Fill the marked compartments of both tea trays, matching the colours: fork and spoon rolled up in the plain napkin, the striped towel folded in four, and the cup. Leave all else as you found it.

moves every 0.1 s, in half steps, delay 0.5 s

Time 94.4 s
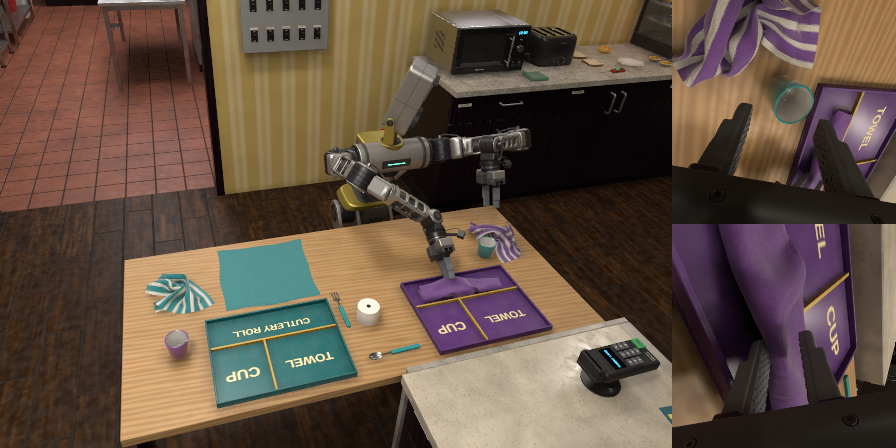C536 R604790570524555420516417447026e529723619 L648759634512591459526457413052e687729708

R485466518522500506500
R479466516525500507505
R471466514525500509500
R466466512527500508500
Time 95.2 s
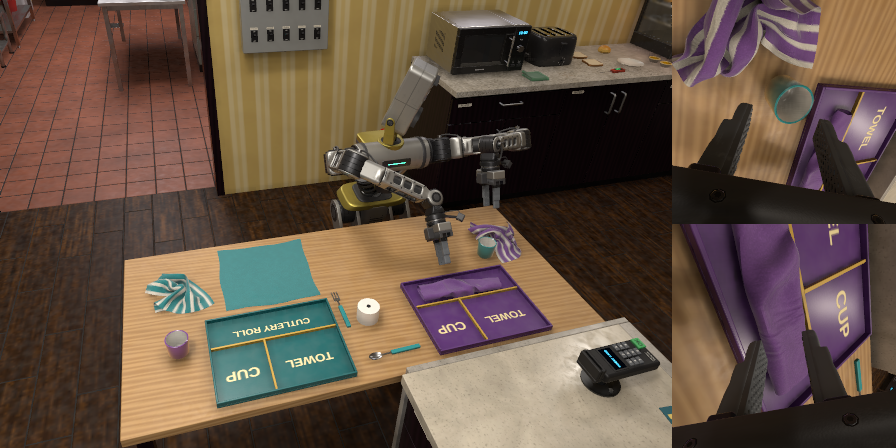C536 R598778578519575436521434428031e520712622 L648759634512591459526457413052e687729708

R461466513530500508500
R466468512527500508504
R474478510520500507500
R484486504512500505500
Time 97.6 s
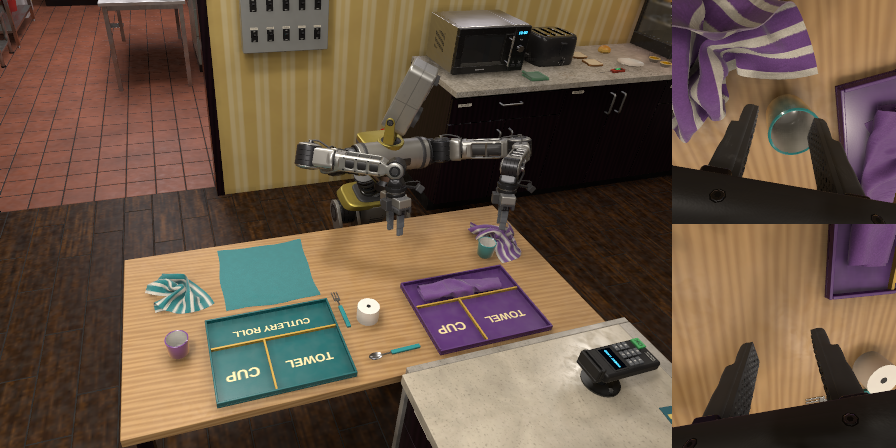C536 R554760596507598480549479415045e483710628 L658773619501599485479485403042e684732694

R468496516501492502500 L513514481510516497500
R478498510 L508510489506512499495
R490500506501498502500
L502502499
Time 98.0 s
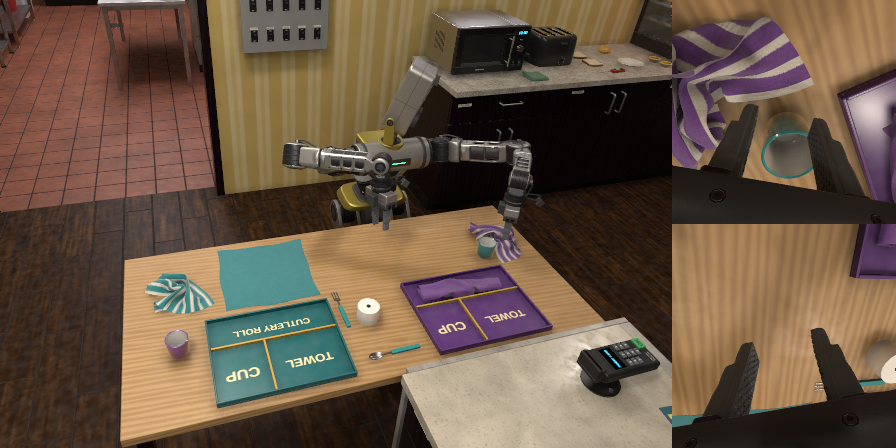C536 R543759601505598483556483419045e473713632 L661778613500600496459497409041e681732685

hold
hold
hold
hold
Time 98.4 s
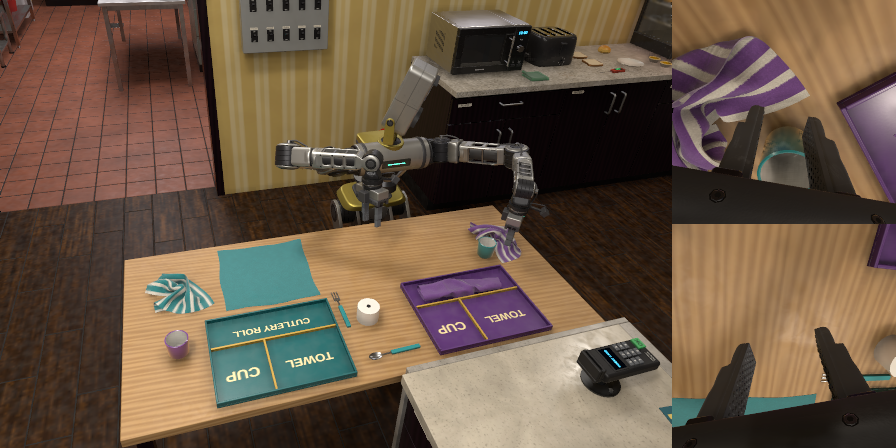C536 R539759603505598483559483421051e468715634 L663780611500600500453501412033e678733681

L500506500
L500514500
L500526500
L503534501
L503540501
L501544502
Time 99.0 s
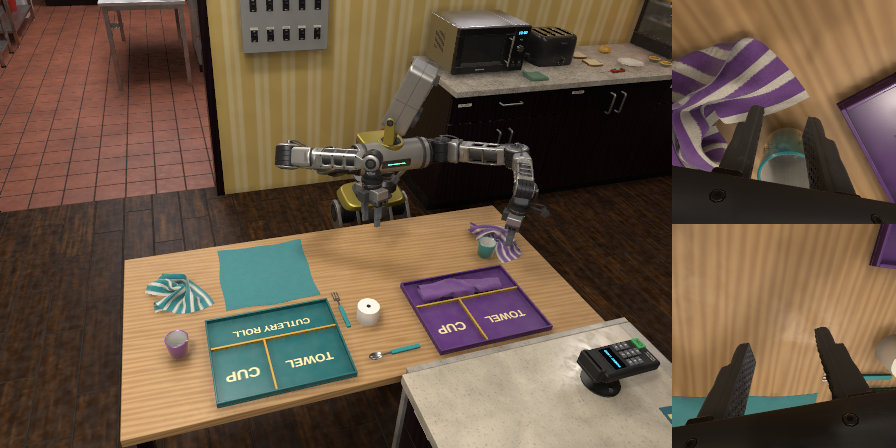C536 R539759604505598483559484421051e468715634 L663781611501600500453500412033e678733681

L500542500
L500538500
L500532500
L501524502
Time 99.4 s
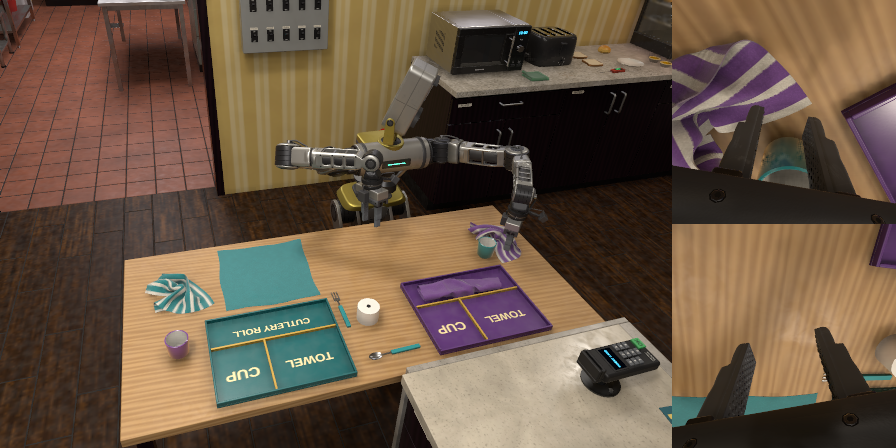C536 R539759604505598483559484421051e468715634 L663788611501600500453500412033e679736681

L500514500
L500508500
hold
hold
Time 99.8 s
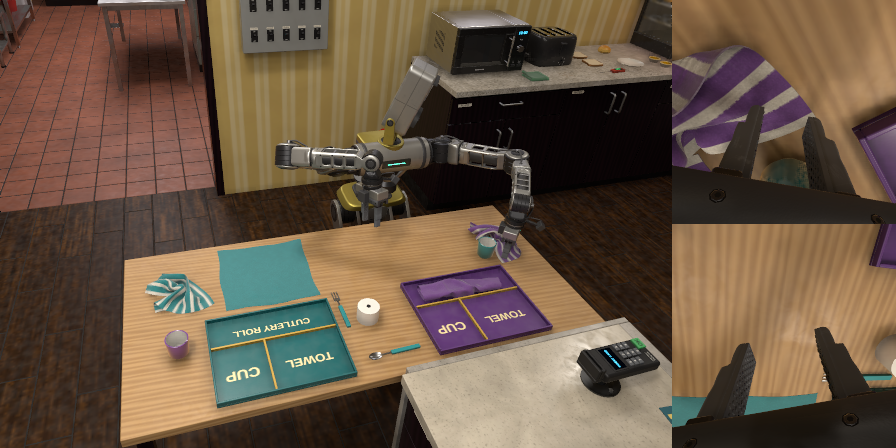C536 R539759604505598483559484421051e468715634 L663796611501600500453500412033e680740681

L500500500
hold
hold
L500504500
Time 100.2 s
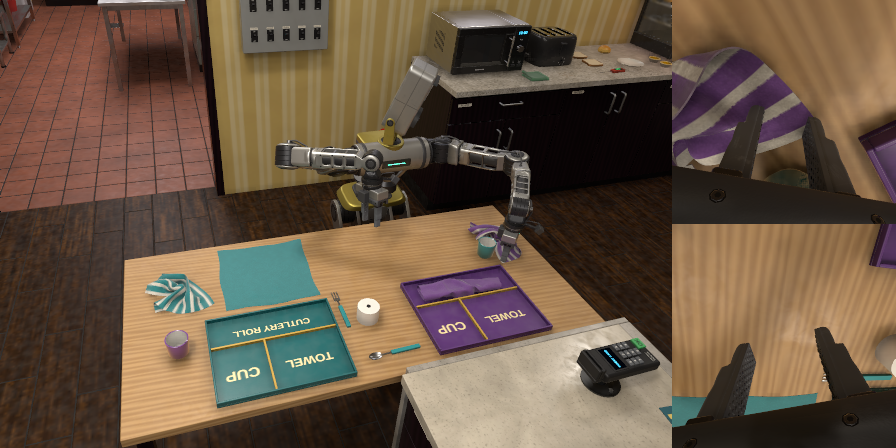C536 R539759604505598483559484421051e468715634 L663798611501600500453500412033e680741681

L500506500
L500508500
L500510500
hold
L500510500502500499495
L501508502
L502508503502500499495
L503508505502500499495
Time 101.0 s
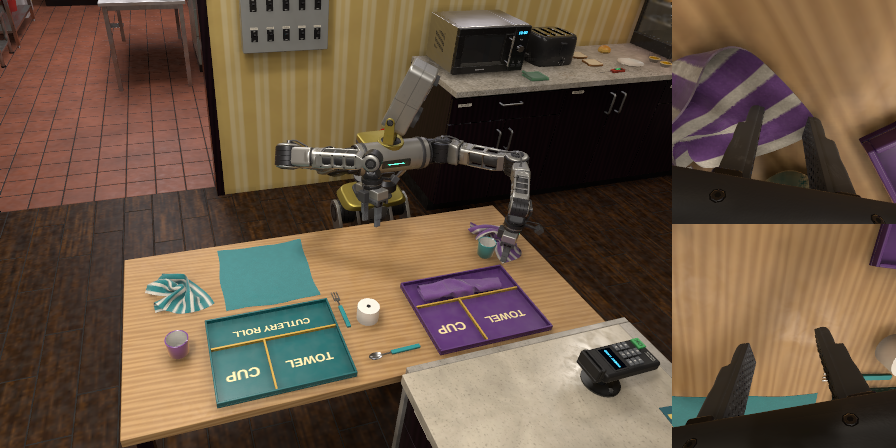C536 R539759604505598483559484421051e468715634 L663799611501600500453500412033e680741681

L504508507502500499495
L504508507503500501495
L504508507503500501495
L504508507502500499495
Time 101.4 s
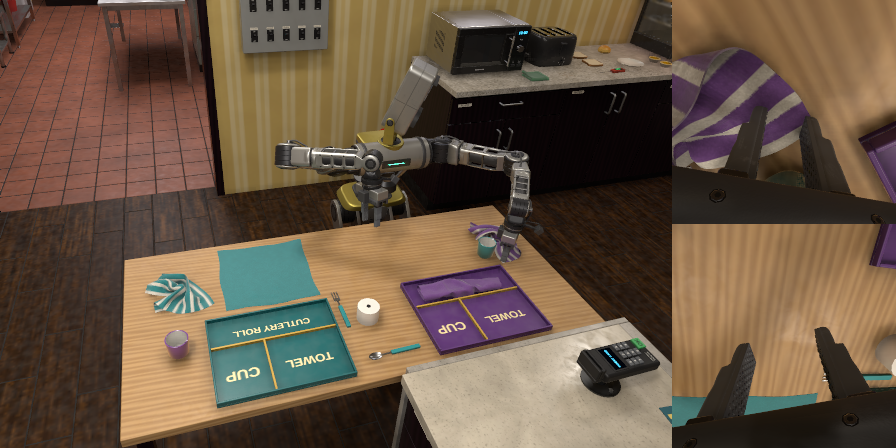C536 R539759604505598483559484421051e468715634 L663799611501600500453500412026e680741681

L504508507500500500495
L506508506500500500495
L506508506
L504508507502500499497
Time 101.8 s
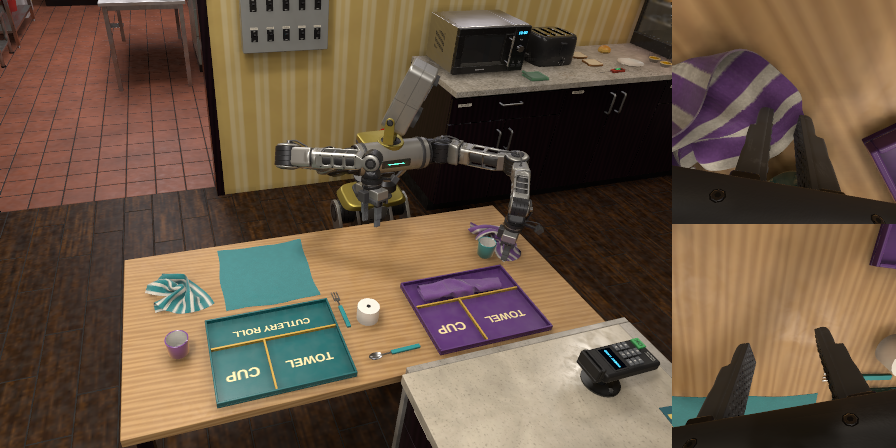C536 R539759604505598483559484421051e468715634 L663799612500600500453500412017e680741682

hold
L503508505503500501497
hold
hold
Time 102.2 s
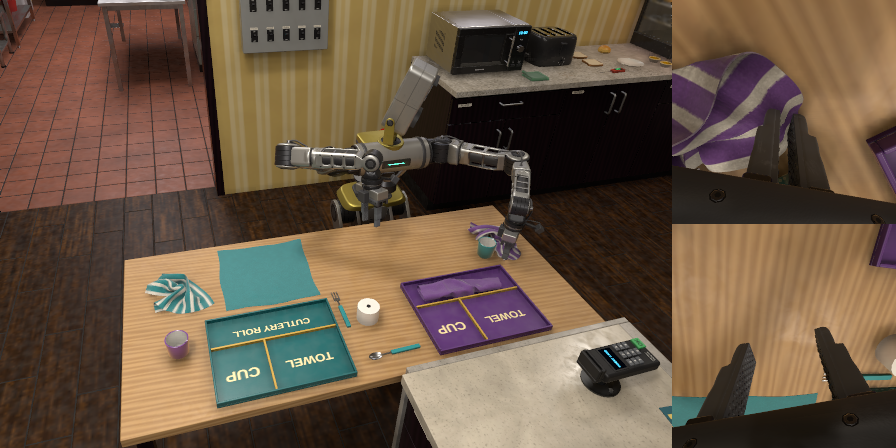C536 R539759604505598483559484421051e468715634 L664799612501600499453499412009e681741683

L502504503
L501500502
L501492502
L500482500502500499511
